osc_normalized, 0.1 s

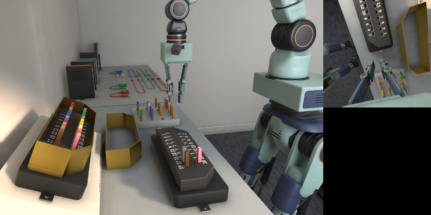R 452 -1 155, 0 1 -100, 100 -2 0, 20. Base. Camera 675 810 394, -20 -93 -31, -98 21 -1

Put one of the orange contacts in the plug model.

[-0.027, -0.149, -0.009, 0.000, 0.000, 0.000, 0.71, 0.000, 0.000, 0.000]
